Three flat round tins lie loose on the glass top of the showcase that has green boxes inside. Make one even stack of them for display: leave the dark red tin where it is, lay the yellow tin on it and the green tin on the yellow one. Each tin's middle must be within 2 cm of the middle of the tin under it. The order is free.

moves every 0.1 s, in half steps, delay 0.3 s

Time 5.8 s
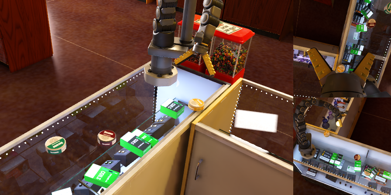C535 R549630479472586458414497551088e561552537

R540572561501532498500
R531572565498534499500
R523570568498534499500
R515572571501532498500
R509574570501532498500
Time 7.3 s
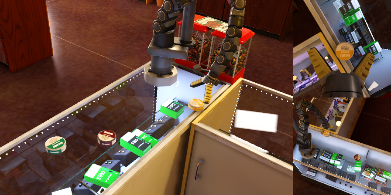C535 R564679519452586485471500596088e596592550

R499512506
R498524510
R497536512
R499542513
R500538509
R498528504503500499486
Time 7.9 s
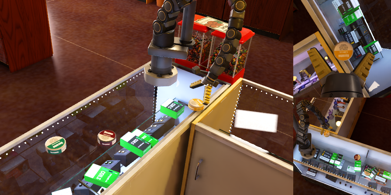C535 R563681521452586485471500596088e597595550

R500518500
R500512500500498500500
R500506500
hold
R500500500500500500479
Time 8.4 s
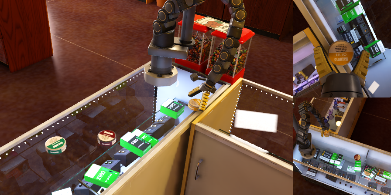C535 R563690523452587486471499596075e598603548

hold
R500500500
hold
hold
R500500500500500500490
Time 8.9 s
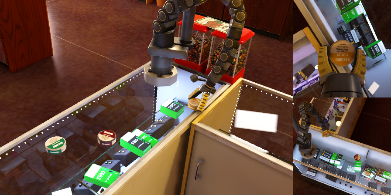C535 R563691523452587486470499596062e598604549

hold
hold
hold
R497484492500498500500
R493466481500492500500
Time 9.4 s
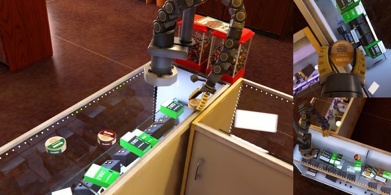C535 R563691523452587486470499596057e598604549

R482456454498480499500
R468454428498470499505
R456462415499466502500
R446472411499464502500
R438480411499462502500
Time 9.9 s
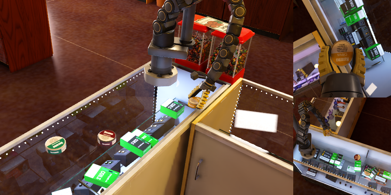C535 R561685517454587482463500593055e596598546

R431486417499462502500
R423490424500462500500
R417494428500462500500
R410496432497462501500
R407498439497462501500
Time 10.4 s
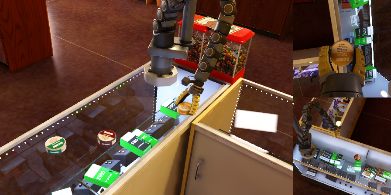C535 R546678493462587468434499575055e581591528

R403500448499462502500
R398502453500462500500
R398506459500462500500e360498455
R398508464500464500500
R398510472500466500500
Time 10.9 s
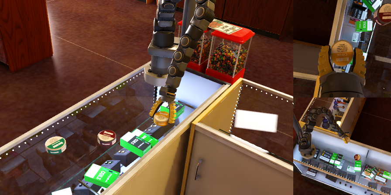C535 R521677476476587456412500547056e553590511

R406510478500468500500
R427508486500474500500
R451504492499482502500
R469504495499490502500
R481504498500494500500
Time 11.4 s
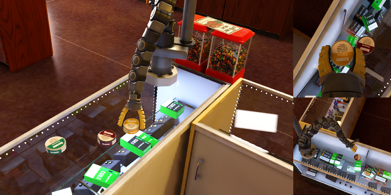C535 R494679466493587451401500515056e514590503

R491502500
hold
hold
hold
hold
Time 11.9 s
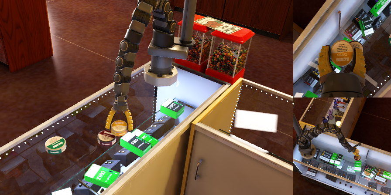C535 R486680465497587450400500505056e502591503

R503500499
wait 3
R483504499
R465508499
R457514498
R455516497
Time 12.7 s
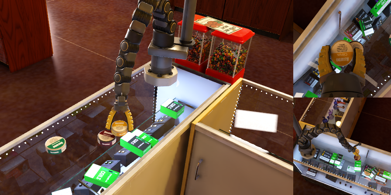C535 R486680465497587450400500505056e503591503

R466518502
R479518501
R489514499
R496508498
hold
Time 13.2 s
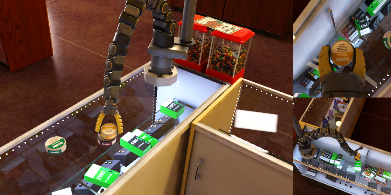C535 R476684465497587450400500505056e491595504

R500502500
hold
hold
R500500500500500500518
hold
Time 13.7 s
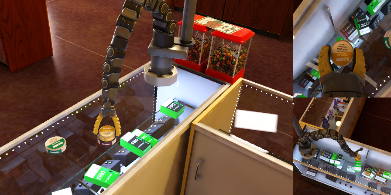C535 R475686464497587450400500505055e490597504

hold
hold
R498496499500500500512
R495482497
R485466495
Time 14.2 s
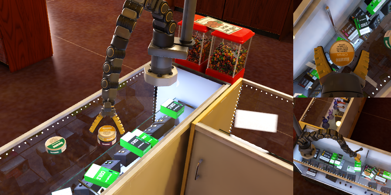C535 R475686465497587450400500505076e490597504

R458452487494500499500
R432450480489498499500
R412466477487500500500
R400484473487500500500
R401500471487500500500
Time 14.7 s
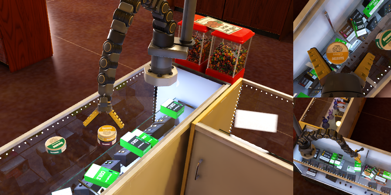C535 R470679463497586448400500505088e485592506

R409514473486500502500
R432520480488498501500
R458520487492498498500
R475514493496500500500
R485510495
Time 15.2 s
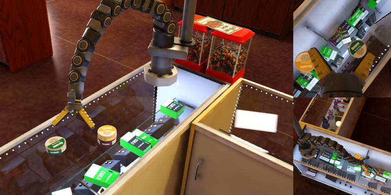C535 R444676456496578438400500506088e465598511

R493506497497500501500
hold
hold
hold
R490510498
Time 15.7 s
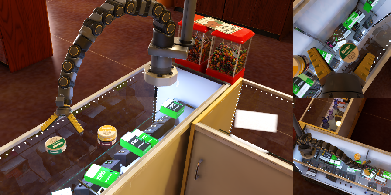C535 R437679454497576435400500505088e459605513

R479522497
R474534494
R473542492
R480540495
R492530498500502500489
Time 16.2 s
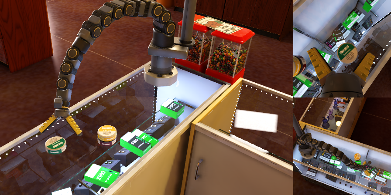C535 R435682453497576435400500505088e458608513

R498522499
R498512499500500500500
R500506500
hold
hold
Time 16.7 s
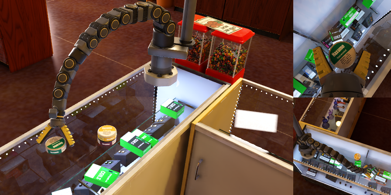C535 R430691452496576435400500506078e455619513

R500500500500500500479
hold
hold
hold
hold
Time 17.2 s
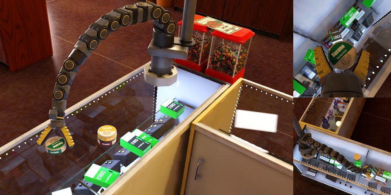C535 R430692452496576435400500505069e455620513

hold
hold
hold
hold
R500500500500500500490
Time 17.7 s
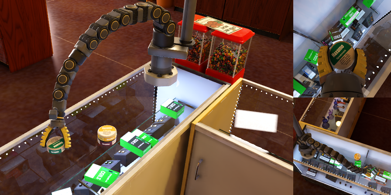C535 R430692452496576435400500505060e455620513

hold
R497500501
hold
R498502499500500500504
hold
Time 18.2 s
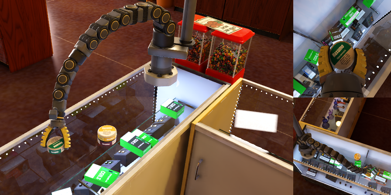C535 R430692452496576435400500505057e455620513

R500500500
hold
hold
hold
R502484501
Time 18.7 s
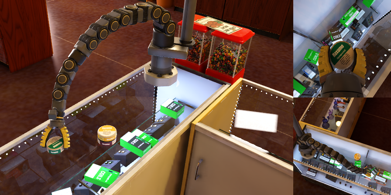C535 R430692453497576435400500505057e455620513

R508464502500498500500
R523442506500496500500
R543430511500494500500
R565436517500492500500
R579450524500492500500
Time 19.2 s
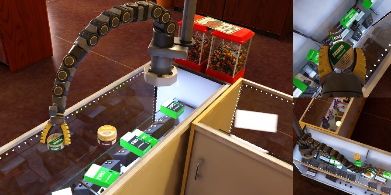C535 R431686453497576435400500505057e455616513

R592466525500492500500
R597480523500490500500e559448492
R591492522500492500500e549466494
R586504520501492498500
R563508516
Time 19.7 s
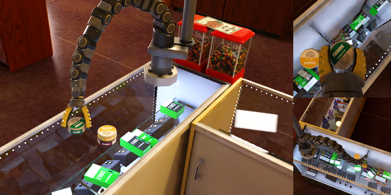C535 R452672458501575434400499498057e468595513

R544514509500496500500
R526510506500496500500
R515508505
R507504503
hold
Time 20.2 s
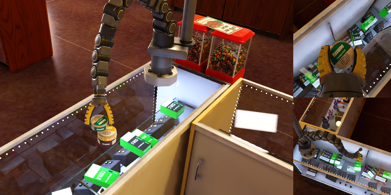C535 R469674463505575434400500492057e478590512

R500500500
hold
R502502501
R510510502
R519518502
R519520502
R513520501
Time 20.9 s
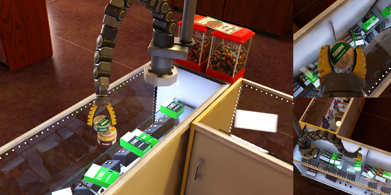C535 R471674463506576435400500492057e480591511

R506516501
R502510501
R500506500
hold
hold
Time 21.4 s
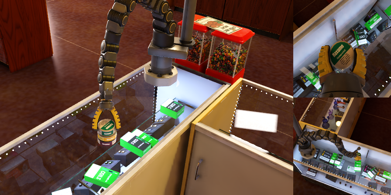C535 R475679464506576435400500492057e482595509

hold
R501500498500500500518
hold
hold
hold
R498492504500500500509
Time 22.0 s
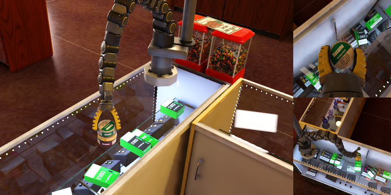C535 R475680464506576435400500492059e482595509

R499478511
R499458522
R498438532
R497428540
R496432542
